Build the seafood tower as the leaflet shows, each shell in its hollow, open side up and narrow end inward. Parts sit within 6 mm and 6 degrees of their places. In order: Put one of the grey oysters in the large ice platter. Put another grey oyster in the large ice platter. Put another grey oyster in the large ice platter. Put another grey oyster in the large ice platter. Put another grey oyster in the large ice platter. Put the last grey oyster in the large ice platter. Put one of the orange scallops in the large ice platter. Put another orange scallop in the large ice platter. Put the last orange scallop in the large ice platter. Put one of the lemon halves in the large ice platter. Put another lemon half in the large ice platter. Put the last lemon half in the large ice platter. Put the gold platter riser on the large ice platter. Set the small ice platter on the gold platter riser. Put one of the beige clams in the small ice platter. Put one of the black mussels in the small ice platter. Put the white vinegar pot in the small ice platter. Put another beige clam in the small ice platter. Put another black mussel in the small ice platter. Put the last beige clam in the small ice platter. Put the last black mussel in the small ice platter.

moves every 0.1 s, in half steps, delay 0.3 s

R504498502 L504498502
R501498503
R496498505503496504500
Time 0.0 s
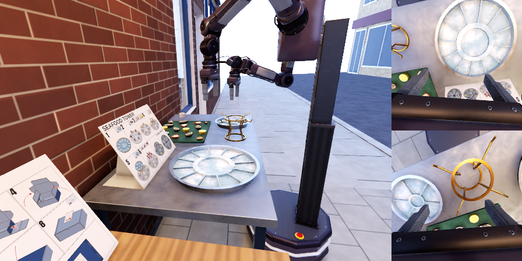C519 R557558570500600500456500410110e640536587 L514541485500600500456500410110e556439433

R484494510508490511500 L503498499
R473490516512482517500
R461486521517474521500
R450482525524468525500
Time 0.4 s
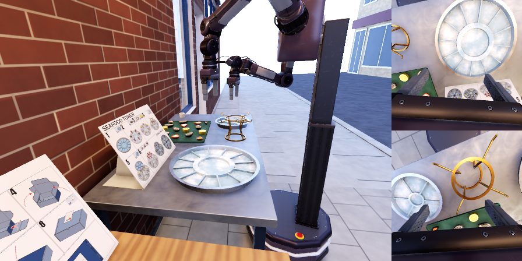C519 R554558571495600504461502408110e640535589 L514541485500600500456500410110e556439433

R441476525527462528500
R436474527530454530500
R436470527535448530500
R437470525539442530500
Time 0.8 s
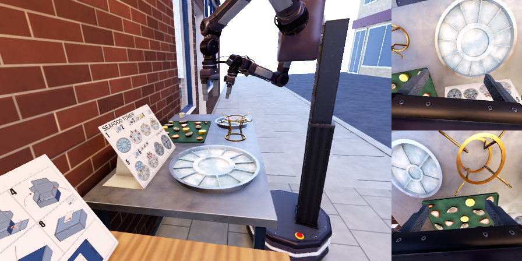C519 R544554576476596516482512402110e635534599 L514541485500600500456500410110e556439433

R441472525541436526500
R451478530544434519500
R463488536547432513500
R476500546547432504500e488428596
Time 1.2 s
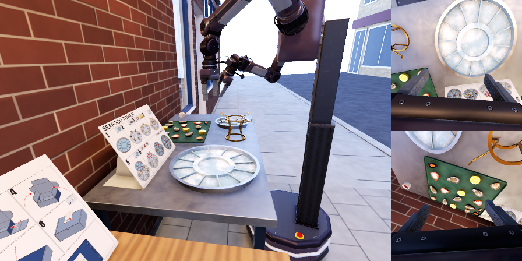C519 R528548582444579526524545414110e629527619 L514541485500600500456500410110e556439433

R491510560546434495500e495418590
R508518577545438488500e504412586
R525526596543444480500e514408578
R543528614540452472500e525406569
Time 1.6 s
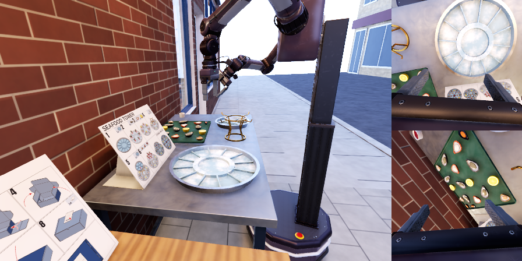C519 R523548592432570521555568451110e626510640 L514541485500600500456500410110e556439433

R563526629534458465500e534406558
R582522641528466460500e545408550
R599516642522476459500e553416538
R613506635513484458500e557422529
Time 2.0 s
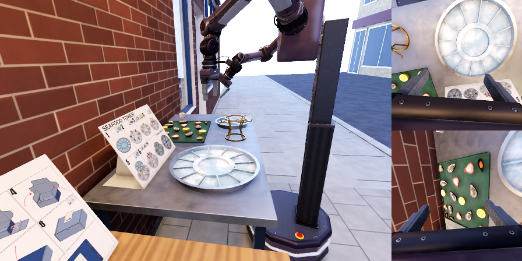C519 R531554616439577518578562498110e632489656 L514541485500600500456500410110e556440433

R621498622506490459500e559432519
R627494607501496461500e559446510
R627490587495502464500e561454507
R621488566490504469500e555464500
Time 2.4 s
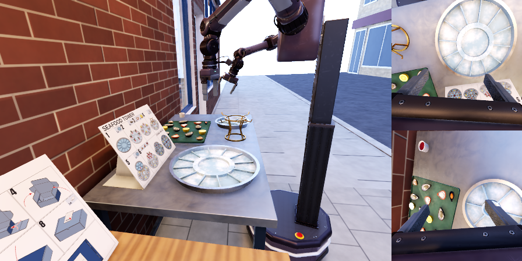C519 R559556649466592520594531517110e646471664 L514541485500600500456500410110e556440432

R611486546487506472500e549474499
R599488529484506477500e544482496 L503498499
R584490518484506482500e540492495
R572490507485506484500e533496496
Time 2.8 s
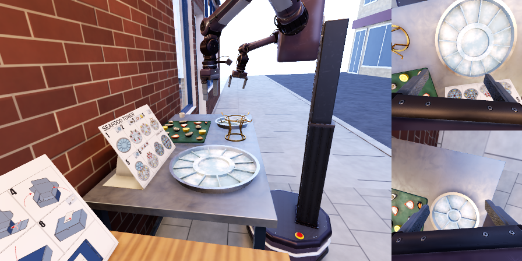C519 R584553662488599512599510513110e661463664 L514541485500600500456500410110e556439433

R557492501487506490500e524496496
R541494497490504493500e517498497
R525496499494502495500e507500499
R512498499e499500502
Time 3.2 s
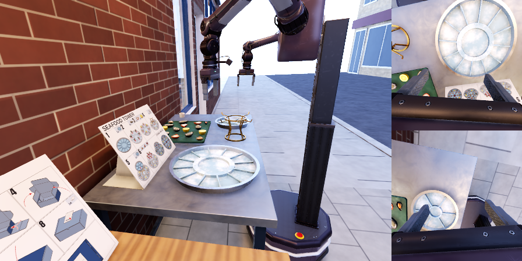C519 R599552664498600502600502508110e670461662 L514541485500600500456500410110e556439433

Re496498503
hold
hold
hold
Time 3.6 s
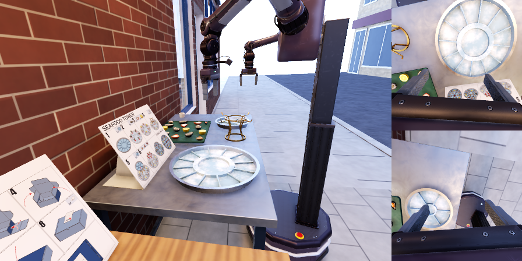C519 R601551664500600500600500507110e671461662 L514541485500600500456500410110e556439433

hold
hold
R504498497
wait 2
R503498499
hold
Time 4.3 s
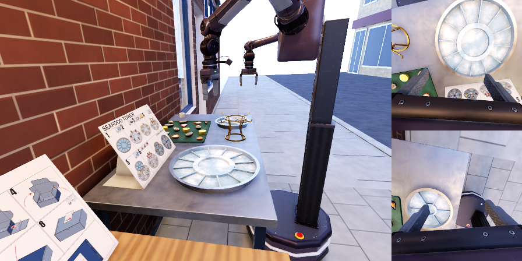C519 R601551664500600500600500507110e672461662 L514541485500600500456500410110e556439433

hold
B501500504
B503501512
B506503521
B508504530
B510505538
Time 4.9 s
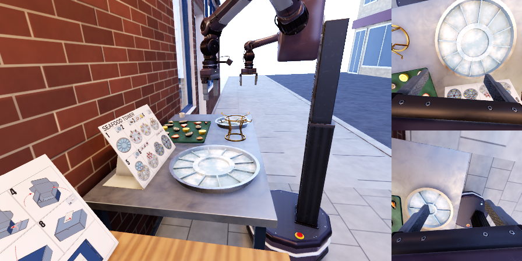C519 R598551663500600500600500510110e669461662 L515541482500600500458500409110e557439431

B512505545
B514506552
B516507558
B517508563
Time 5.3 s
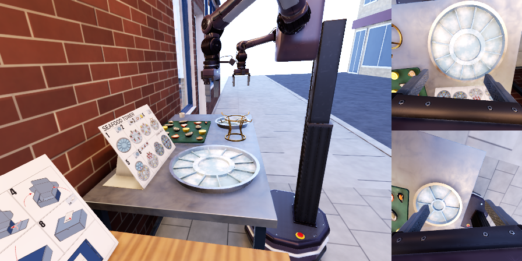C519 R579551657500600500598500520110e649461664 L516541469500600500468500405110e564439423

B518509569
B520510573
B521510576
B521510578
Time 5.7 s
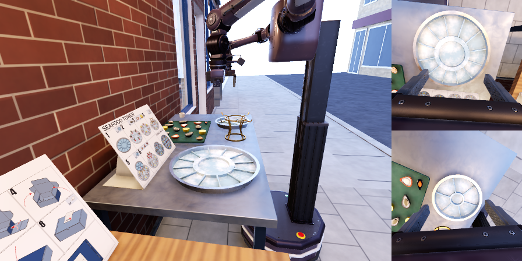C519 R548551643500600500592500539110e615461663 L522541446500600500487500401110e578439409

B521510580
B521510580
B521510580
B520510578
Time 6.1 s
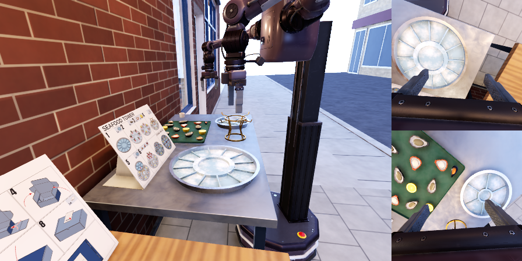C519 R509551612500600500578500562110e574461652 L538541416500600500515500401110e599439397

B520510575
B519510572
B518509568
B517508563
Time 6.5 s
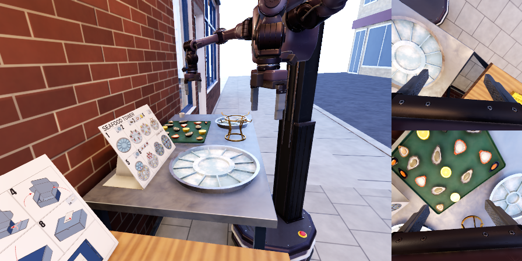C519 R484551578500600500561500579110e537461631 L558541394500600500538500407110e623439390

R504498502 B516507558
B514506551
B511505543
B509504536
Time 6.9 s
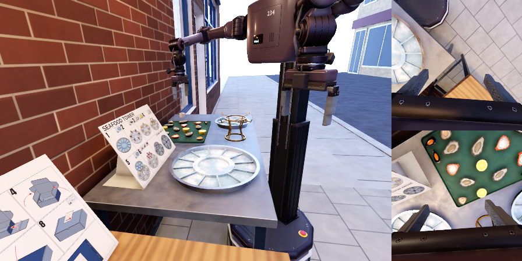C519 R470551546500600500545500589110e510461608 L578541380500600500555500416110e643439388

B508503528
B506502520
B503502511
hold
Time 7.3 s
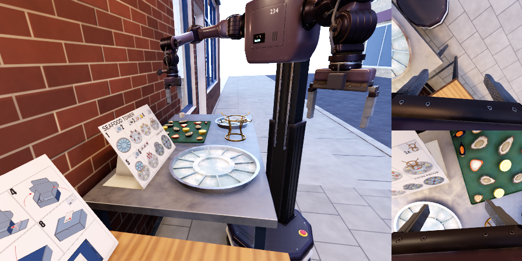C519 R465551528500600500536500593110e497461593 L590541374500600500563500422110e654439390

hold
hold
hold
hold
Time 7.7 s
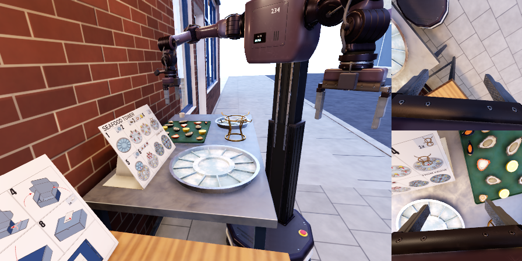C519 R464551526500600500534500594110e495461590 L591541373500600500564500423110e656439390

hold
hold
hold
hold
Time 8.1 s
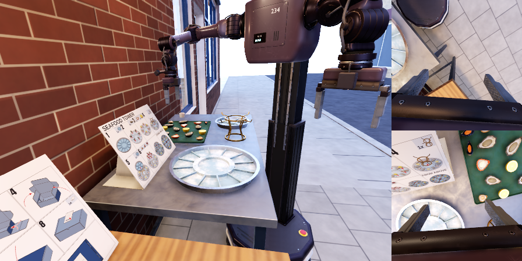C519 R464551526500600500535500594110e495461589 L591541373500600500564500423110e656439390

R502500501 L504500502
R502510501e495510496 L502510501e495508497
R502524501e497524496 L502524501e494522499
R502536501e497538496 L502536501e496534500
R500544500e497546496 L502544501e495542497
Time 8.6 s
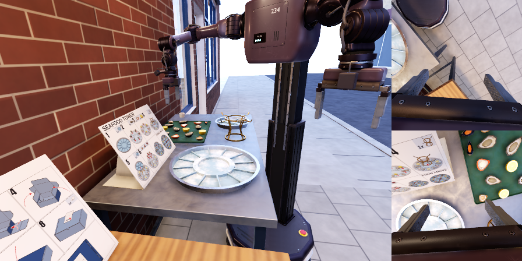C519 R464552526500600500535500594110e495462589 L591542373500600500564500423110e656440390

R501550503e495544496 L504550502e493542497
R504548502e495542496 L504548502e493540497
R502540501e497540496 L502540501e495538497
R504538502e497538496 L502536501e495536497
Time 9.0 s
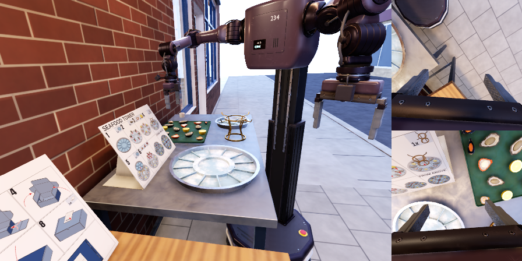C519 R464563526500600500535500594110e495471589 L591552373500600500564500423110e655449389

R502534501e497534496 L504534502e494532499
R502534501e497536496 L504534502e496534500
R500536500e497540496 L501536503e496538498
R501538503e497538496 L501538503e495536497
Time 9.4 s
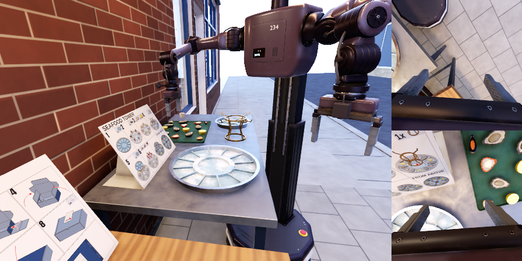C519 R465572526500600500535500594110e495480589 L591561373500600500564500423110e655458389

R501534503e497536496 L502536501e494532499
R502532501e497538496 L502534501e496536500
R504530502e498542499 L502528501e501540503
R504518502e498530499 L504516502e497526501
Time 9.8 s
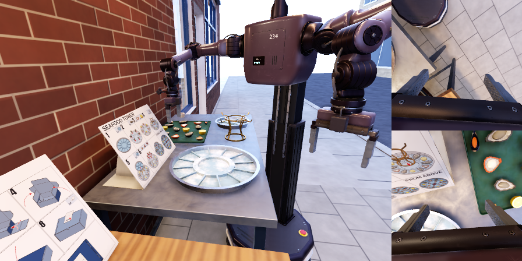C519 R464579526500600500534500594110e495488589 L591569373500600500564500423110e655466389

L504504502
hold
hold
hold
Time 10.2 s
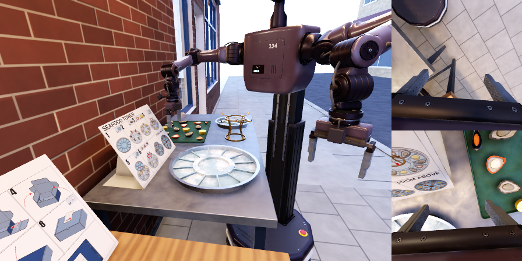C519 R464584526500600500534500594110e495495590 L591574373500600500564500423110e656472390

hold
R498500508500506500460
R494498517500512500460
R486498533500524500460
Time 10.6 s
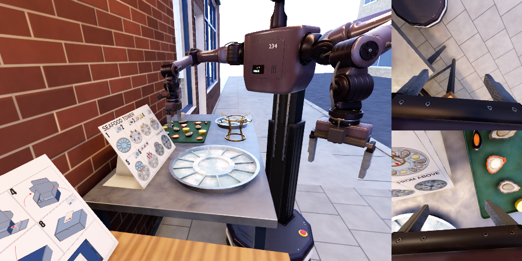C519 R464584526500600500535500594110e495494589 L591574373500600500564500423110e656472390

R479498550500538500500
R472500569499550502500
R465502583499562502460
R461512592500570500472
